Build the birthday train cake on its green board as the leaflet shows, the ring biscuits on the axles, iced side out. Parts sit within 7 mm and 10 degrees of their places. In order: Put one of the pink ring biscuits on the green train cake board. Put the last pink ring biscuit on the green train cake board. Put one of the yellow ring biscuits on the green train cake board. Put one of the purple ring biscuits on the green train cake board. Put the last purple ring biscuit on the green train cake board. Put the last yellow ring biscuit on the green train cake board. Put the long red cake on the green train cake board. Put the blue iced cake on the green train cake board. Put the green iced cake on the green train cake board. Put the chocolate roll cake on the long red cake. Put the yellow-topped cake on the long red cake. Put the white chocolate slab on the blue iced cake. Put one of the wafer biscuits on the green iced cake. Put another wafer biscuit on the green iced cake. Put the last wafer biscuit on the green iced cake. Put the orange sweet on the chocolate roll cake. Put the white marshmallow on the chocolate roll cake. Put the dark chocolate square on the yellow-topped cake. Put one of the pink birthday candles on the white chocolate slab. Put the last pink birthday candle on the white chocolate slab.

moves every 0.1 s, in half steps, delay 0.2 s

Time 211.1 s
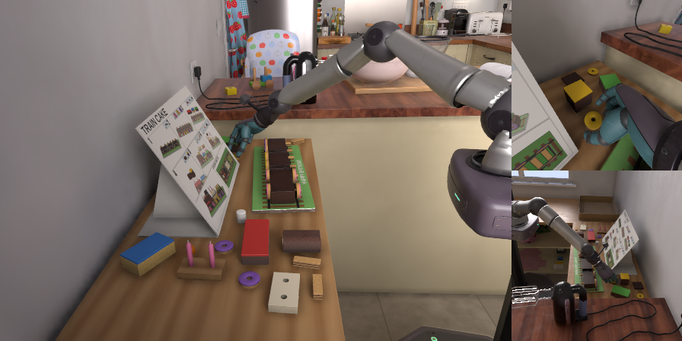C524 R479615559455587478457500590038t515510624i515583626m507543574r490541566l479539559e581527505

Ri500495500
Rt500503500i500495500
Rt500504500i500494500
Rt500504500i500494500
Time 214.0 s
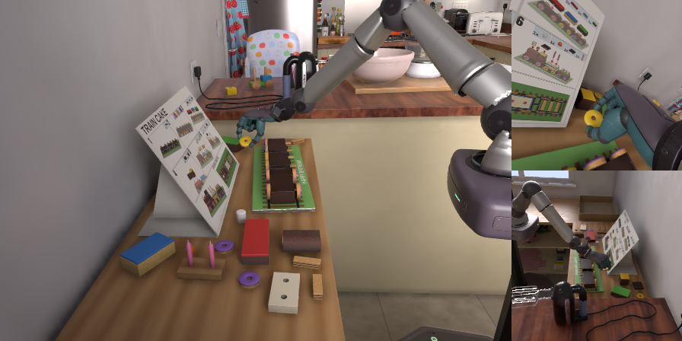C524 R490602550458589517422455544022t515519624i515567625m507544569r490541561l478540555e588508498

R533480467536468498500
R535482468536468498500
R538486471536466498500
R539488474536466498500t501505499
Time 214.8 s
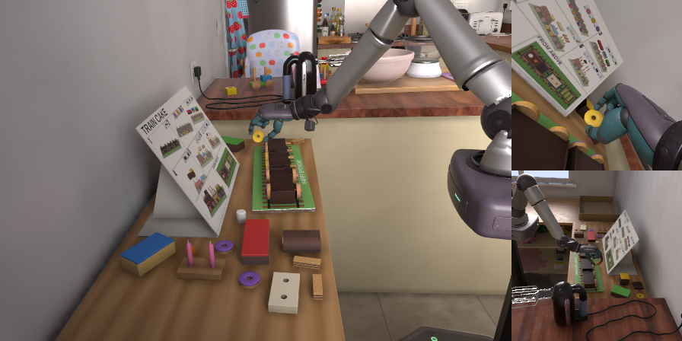C524 R501596541450579535414449492022t516519624i515567625m507544569r490541561l478540555e594500494

R547500475534464497500
R549502473534464497500
R549502473534464497500
R550504475533464499500
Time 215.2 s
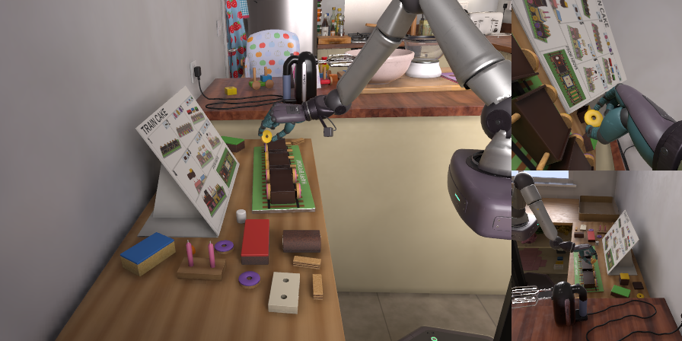C524 R508596537443572539418454465021t516519624i515567625m507544569r490541561l478540555e597498494

R547506475533464499500
R547508475533464499500
R547510475534464497500
R547510475534464497500
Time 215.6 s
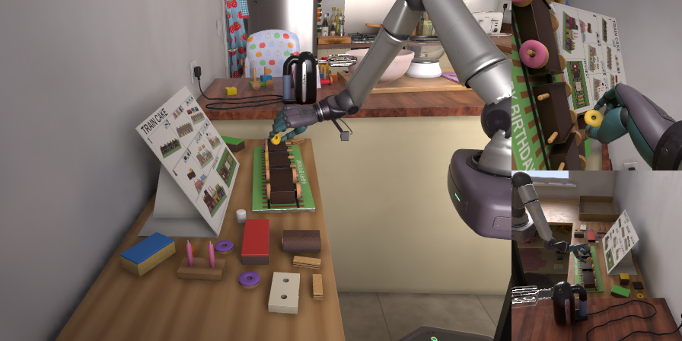C524 R516596533435565540427464441021t516519624i515567625m507544569r490541561l478540555e599497494

R547512475532464496500
R546512474531464498500
R546514474531462498500
R544518473531462498500
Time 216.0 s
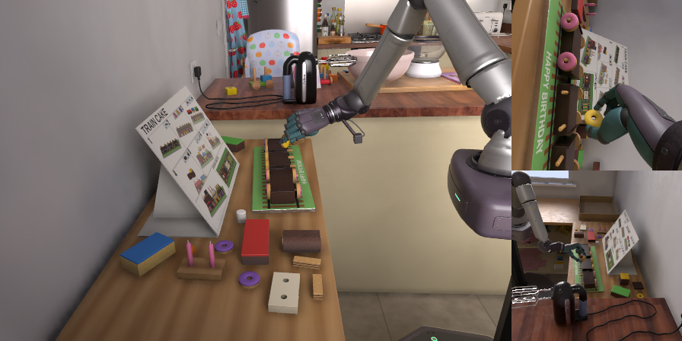C524 R523598529428558538441478422021t516519624i515567625m507544569r490541561l478540555e601496494

R543520474531462498500
R541524473530462497500
R536528474530462497500
R531532473528460498500
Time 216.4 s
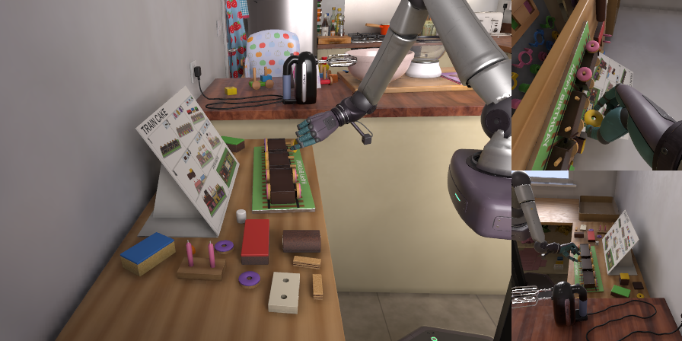C524 R530601524421553532459495409021t516519624i515567625m507544569r490541561l478540555e601496494

R522536476528460498500
R514540478528460498500
R504542481528464498500
R496542485527468497500e480520510
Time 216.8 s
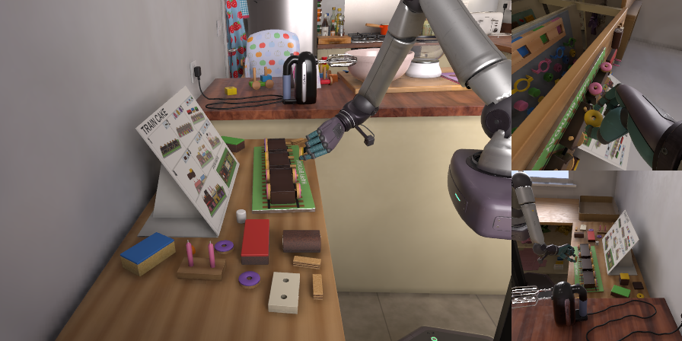C524 R534606520416550522481511402021t516519624i515567625m507544569r490541561l478540555e600498496

R493534490521476498500
hold
hold
hold
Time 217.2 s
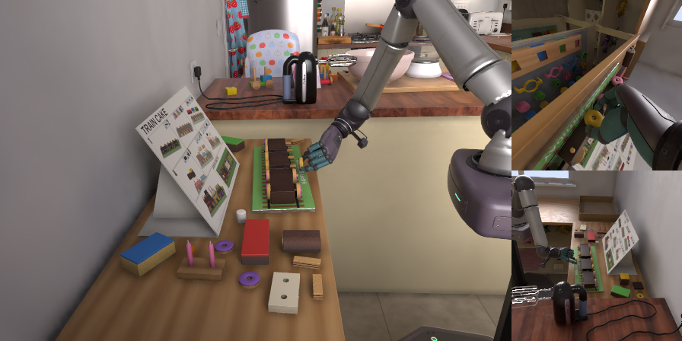C524 R533613517414548514498525403021t516519624i515567625m507544569r490541561l478540555e596501497

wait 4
R498500496499500502500
R495500494499500504500
R492500494
R488500496
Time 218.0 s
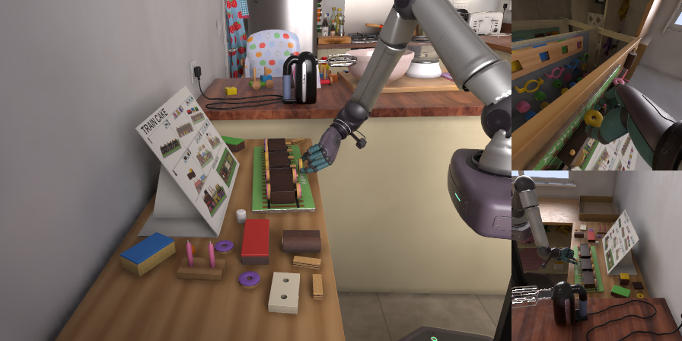C524 R533613517413548514499526403021t516519624i515567625m507544569r490541561l478540555e596502498

R487500498
R485498497
R485498497
R485498497
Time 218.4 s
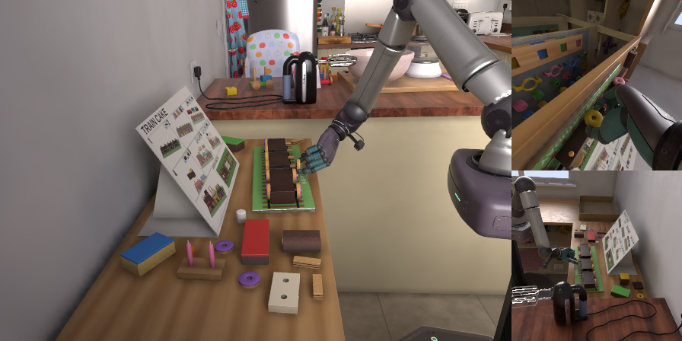C524 R531614516413547513499526403021t516519624i515567625m507544569r490541561l478540555e595503498

R486500499
R487500498
R491498499
hold
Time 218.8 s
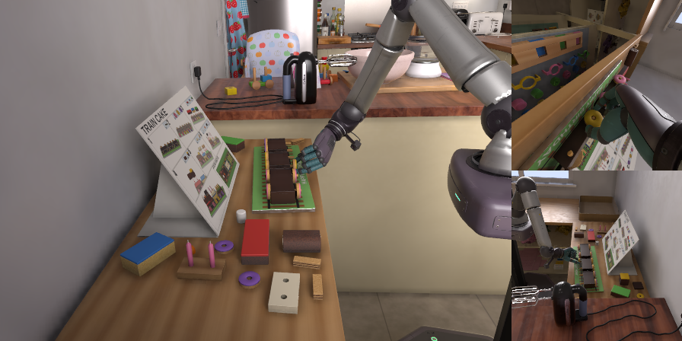C524 R528613516413547513499526403021t516519624i515567625m507544569r490541561l478540555e594503498

R498498499
hold
hold
hold
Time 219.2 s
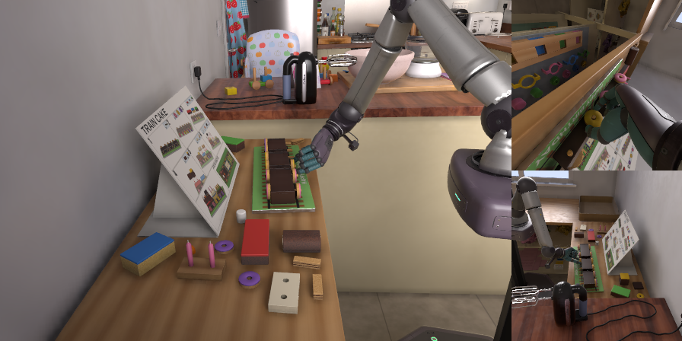C524 R527613516413547513499526403021t516519624i515567625m507544569r490541561l478540555e594503498

hold
hold
Rt501504500i500497500
Rt500501500i500499500
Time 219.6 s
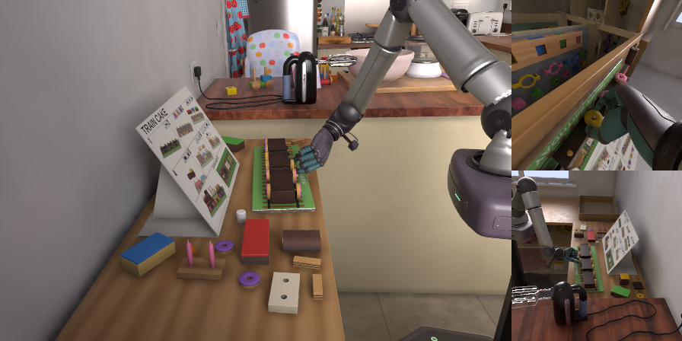C524 R527614516413547513499526403021t516519624i515567625m507544569r490541561l478540555e594503498

Rt500499500i500501500
Rt500497500i500503500
Rt500495500i500505500
Rt500494500i500509500m500500502r500500502l500500502
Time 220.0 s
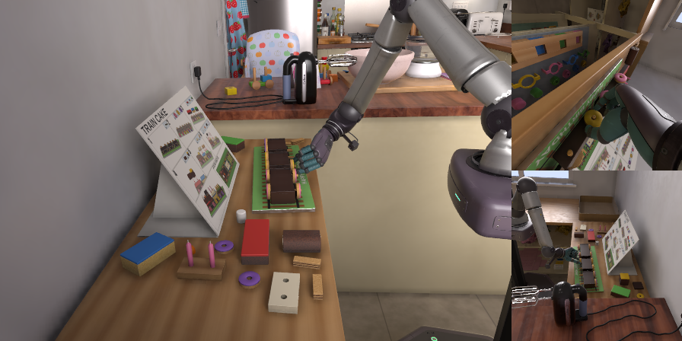C524 R527614516413547513499526403023t516519624i515568625m507544569r490541561l478540555e594503498

Rt499497500m500499504
Rt499501500m499499504r500500502
Rm499500503r500500502l500500502
Rr500500502
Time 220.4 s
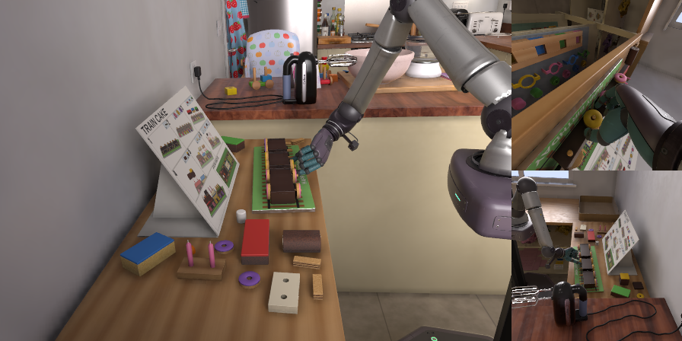C524 R527614516413547513499526403032t516513624i515576625m507544571r490541562l478540556e594503498

Rm500500501r500500502
hold
Rm500500501r500499501l501499501
Rr500499501
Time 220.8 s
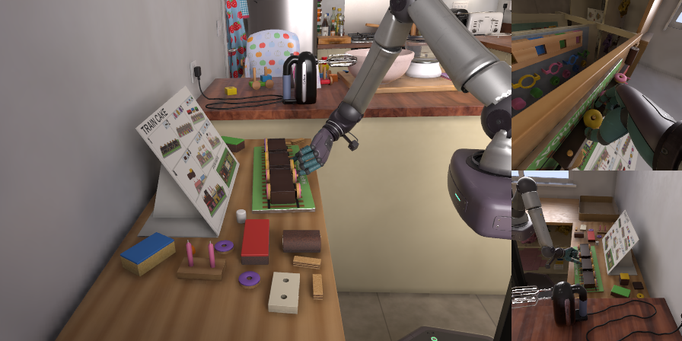C524 R527614516413547513499526403031t515515624i515578625m506544573r490541565l478540558e594503498

R510494497498502499500t500496500i500504500
R530482497500504497500
R543466492497512493500
R540448482495522487500
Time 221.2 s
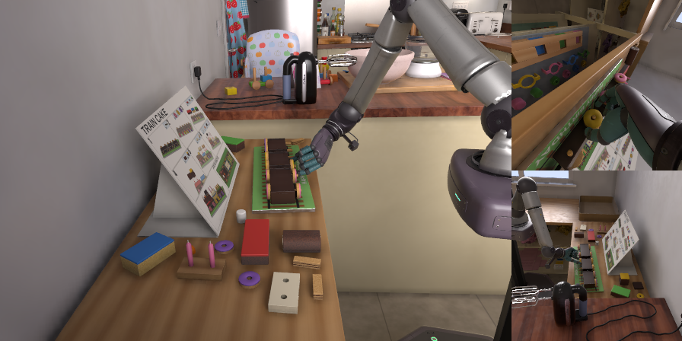C524 R527613516413547513499525403032t515514624i515579625m506544574r490540566l479539559e594503498

R521438471491532481500
R496436458489538477500
R476440448488542476500
R458446438489544477500
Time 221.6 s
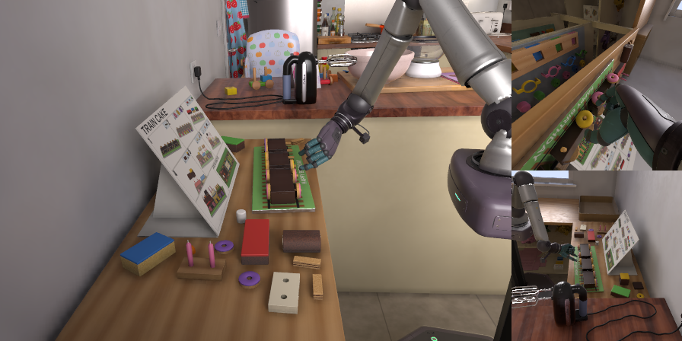C524 R533607514418553521490523403036t515511624i515582625m506544574r490540566l479539559e597495491

R447456433489544477500
R438468428491544479500
R434478428491544481500
R432488427491544481500
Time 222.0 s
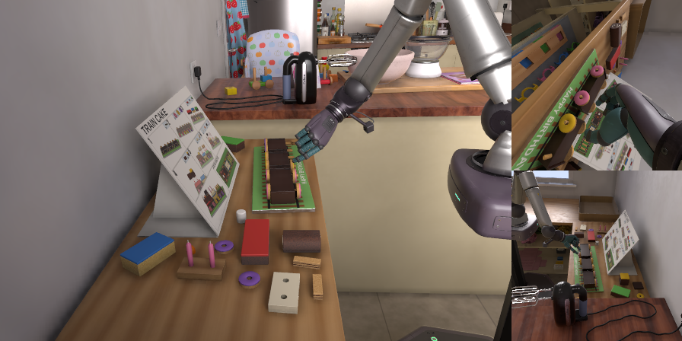C524 R527598506432565536470520407036t515511624i515582625m506544574r490540566l479539559e599484475

R433496425493544483500
R436500425494544484500
R438502421495544487500
R441504418495544489500
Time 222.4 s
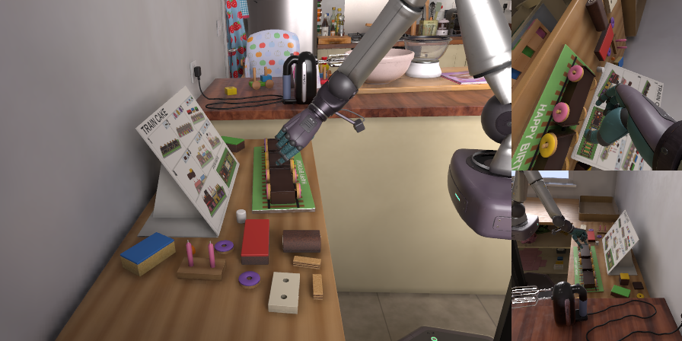C524 R517596495451574547449520416036t515511624i515582625m506544574r490540566l479539559e597481464

R446504414496544492500
R452504409495546494500
R458502404495548494500
R466502399494550495500
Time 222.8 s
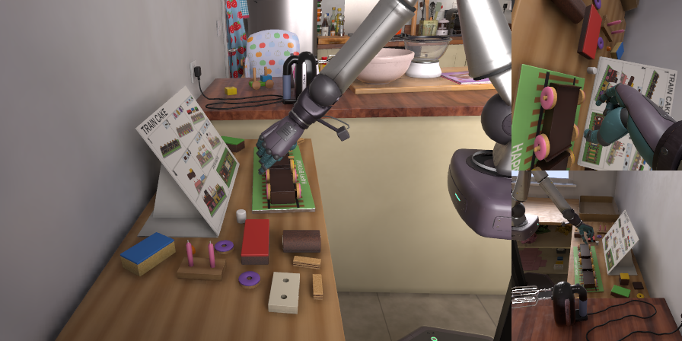C524 R507598482469578555431522431036t515511624i515582625m506544574r490540566l479539559e592481457

R473502397495550497500
R479504396496550499500
R483506394496550502500
R487506395497550505500
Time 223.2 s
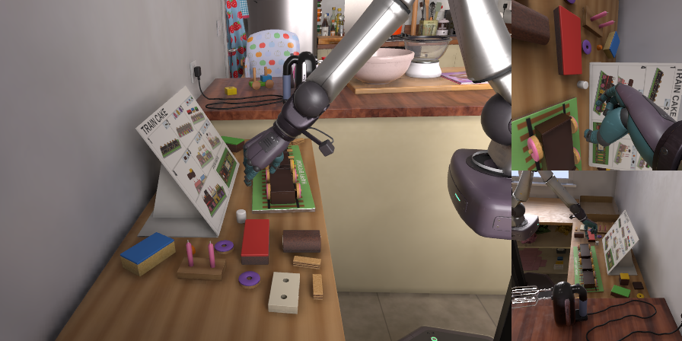C524 R501598466488581558415522452036t515511624i515582625m506544574r490540566l479539559e587482450

R490508394497548505500e463524442
R491508393498548506500e463528442
R494512392499548509500e460534439
R495514393500550510500
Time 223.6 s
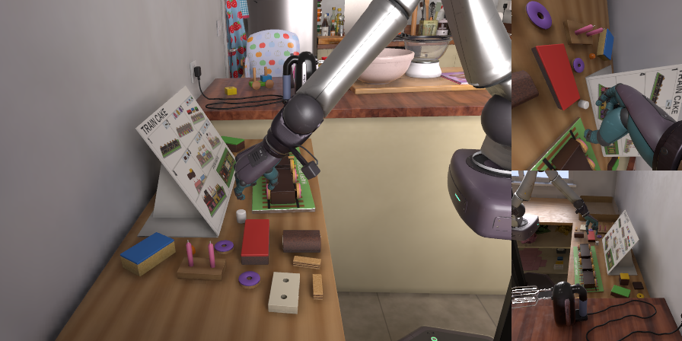C524 R498600448504582557405520478036t515511624i515582625m506544574r490540566l479539559e581485439

R498516393499550512500
R500518394501548513500
R500520397499548514500
R499524398499548514500
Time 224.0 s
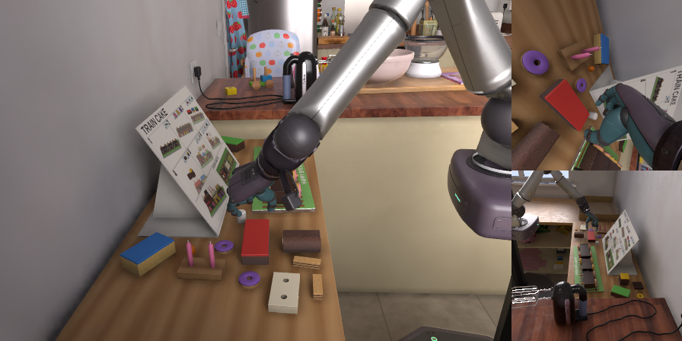C524 R497602430515583554401515505036t515511624i515582625m506544574r490540566l479539559e575491428

R497528402499548514500
R493536407499548514500
R491538417499546514500
R488538435499538512500
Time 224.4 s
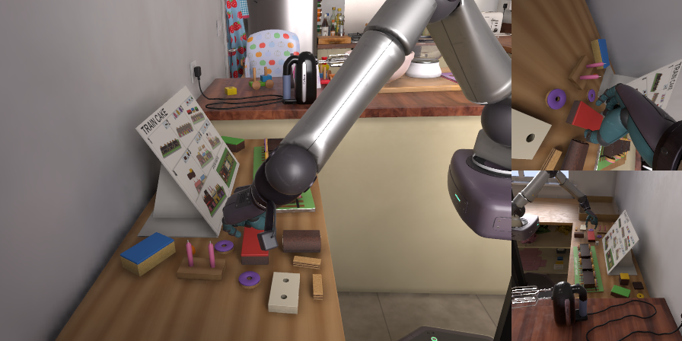C524 R497606413523584548406507532036t515511624i515582625m506544574r490540566l479539559e569500415

R490530456499528509500
R495518477499516504500
hold
hold
